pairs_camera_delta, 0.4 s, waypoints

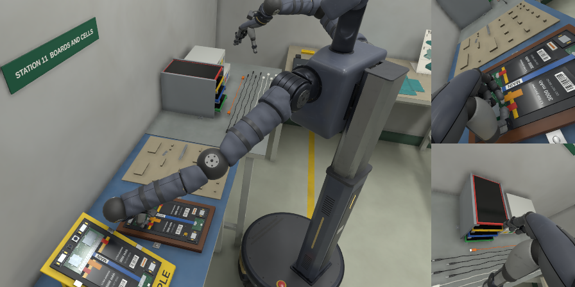R 131 -429 1437, -4 79 61, -67 -47 57, 96, tips 15 -12 123, 21 106 124, 4 106 125, -13 107 122, -28 104 102. L -238 271 1141, 11 76 65, -15 65 -74, 5, tips 18 -32 107, 18 -61 108, 6 -43 74, -10 -40 66, -21 -39 60. Base. Camera 957, 5 -79 -61

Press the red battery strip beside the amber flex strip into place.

L: position x=+0 y=+15 z=+11 index index_x=+0 index_y=+0 index_z=+0 middle middle_x=+0 middle_y=+0 middle_z=-1 ring ring_x=+0 ring_y=+0 ring_z=+0 little little_x=+0 little_y=+0 little_z=+0 | base forward=+0 left=+0 turn_left=+0.0
